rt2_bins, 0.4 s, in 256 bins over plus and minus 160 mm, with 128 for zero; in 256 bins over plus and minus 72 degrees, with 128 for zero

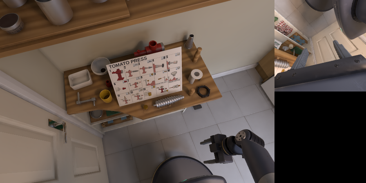R 281 -26 150, -1 44 -90, -96 24 12, 74. Base. Camera 302 241 974, 41 -4 -91, -24 -97 -7

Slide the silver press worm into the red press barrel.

0 129 128 128 128 128 128 83 183 121 128
